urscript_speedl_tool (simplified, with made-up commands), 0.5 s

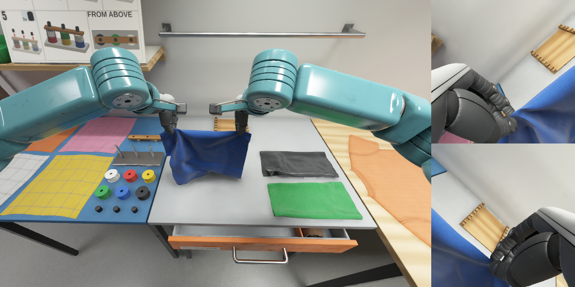R 70 302 357, 0 100 4, 1 -4 100, 0, tips 16 43 123, 21 55 125, 5 53 123. L -126 302 359, 0 100 4, -1 4 -100, 0, tips 16 -42 122, 21 -57 125, 4 -57 124. Base. Head 0 45. Camera 1293, 0 71 71, 100 0 0

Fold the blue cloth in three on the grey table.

right: speedl(in_tool([0.001, -0.053, 0.044, 0.05, 0.00, 0.00]), a=5)
right: rq_move(255)
right: set_thumb([0.000, 0.000, 0.000])
right: set_index([0.000, 0.000, 0.000])
right: set_middle([0.000, 0.000, 0.000])
left: speedl(in_tool([0.001, 0.053, 0.043, -0.06, 0.00, 0.00]), a=5)
left: rq_move(255)
left: set_thumb([0.000, 0.000, 0.000])
left: set_index([0.000, 0.000, 0.000])
left: set_middle([0.000, 0.000, 0.000])
set_base([0.000, 0.000, 0.000])
set_head([0.00, 0.00])
